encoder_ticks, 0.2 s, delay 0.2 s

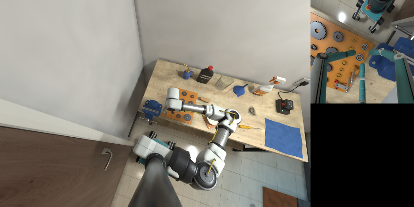R joints 75 18 -89 128 76 -96 13, 361 74 126, 0 -1 -100, -10 99 -1, 39, tips 0 -26 200, 23 13 200, -22 13 200. Torso joints 496. Base. Camera 26 23 1095, 32 17 -93, 46 -89 0
2900,2250,1035,3504,2918,951,2200,39,0,-26,200,23,13,200,-22,13,200,496,0,0,2048

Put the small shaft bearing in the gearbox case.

2826,2241,941,3454,2788,1016,2177,40,0,-26,200,23,13,200,-22,13,200,496,0,0,2048
